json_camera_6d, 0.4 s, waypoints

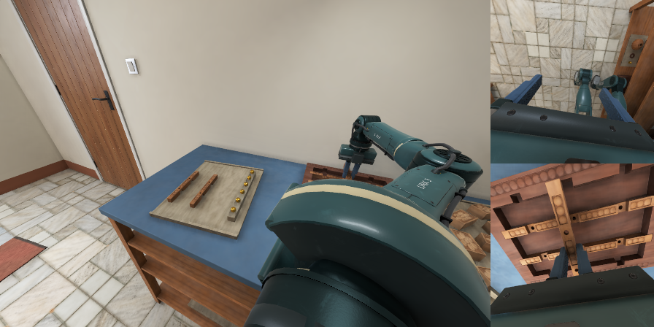R 416 48 687, -1 87 49, 92 20 -34, 17. L -379 367 4, -1 87 50, 54 -41 73, 110. Base. Head -57 30. Camera 469, 0 -87 -50
{"right": {"position": [0.416, 0.048, 0.687], "rotation": [0.394, -0.450, 0.801, 0.919, 0.200, -0.340], "gripper": 0.017}, "left": {"position": [-0.379, 0.367, 0.004], "rotation": [-0.841, -0.277, 0.465, 0.541, -0.414, 0.732], "gripper": 0.110}, "base": [0.000, 0.000, 0.000], "head": [-0.999, 0.522]}

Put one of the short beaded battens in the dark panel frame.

{"right": {"position": [0.432, 0.060, 0.696], "rotation": [0.403, -0.449, 0.798, 0.915, 0.201, -0.349], "gripper": 0.009}, "left": {"position": [-0.379, 0.367, 0.004], "rotation": [-0.841, -0.277, 0.465, 0.541, -0.413, 0.732], "gripper": 0.110}, "base": [0.000, 0.000, 0.000], "head": [-0.996, 0.520]}
